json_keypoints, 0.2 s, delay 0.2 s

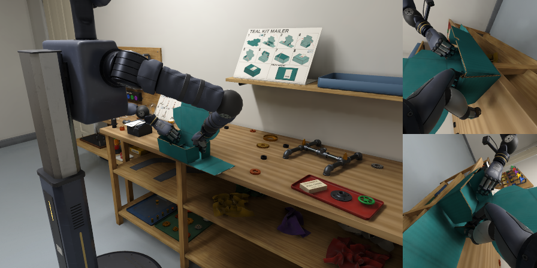R 523 -114 829, 43 6 -90, -1 100 6, 0, tips 15 39 124, 20 50 124, 5 53 125, -13 54 121, -28 56 110. L 528 123 822, 59 2 -80, -1 100 2, 65, tips 15 -7 125, 21 -87 125, 4 -86 125, -12 -88 122, -27 -87 110. Base. Camera -461 -1004 1381, 70 64 -33, 67 -74 -1
{"right": {"points": [471.6, -120.9, 937.1, 523.0, -124.2, 828.2, 522.8, -104.2, 829.4], "thumb": [15.1, 39.3, 123.6], "index": [20.0, 50.5, 124.3], "middle": [4.9, 52.7, 124.9], "ring": [-12.8, 54.5, 120.6], "little": [-27.8, 56.2, 109.7]}, "left": {"points": [456.6, 121.5, 918.8, 527.7, 165.8, 823.0, 528.2, 80.9, 821.7], "thumb": [15.1, -7.1, 124.5], "index": [21.1, -87.4, 125.1], "middle": [3.6, -86.5, 125.4], "ring": [-12.2, -87.5, 122.1], "little": [-26.9, -87.2, 109.8]}, "base": [0.0, 0.0, 0.000]}

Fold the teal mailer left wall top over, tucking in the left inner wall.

{"right": {"points": [471.5, -123.4, 934.7, 522.2, -126.6, 825.5, 522.3, -106.6, 826.8], "thumb": [23.1, 71.0, 107.5], "index": [19.7, 33.1, 115.1], "middle": [5.0, 43.8, 119.9], "ring": [-12.0, 48.7, 117.9], "little": [-27.9, 55.5, 109.1]}, "left": {"points": [451.6, 124.3, 915.0, 527.5, 165.4, 821.7, 526.1, 81.6, 821.3], "thumb": [15.2, -6.8, 124.5], "index": [21.2, -83.9, 125.4], "middle": [3.6, -86.7, 125.4], "ring": [-12.2, -87.3, 122.1], "little": [-27.6, -89.3, 109.0]}, "base": [0.1, 0.0, 0.000]}
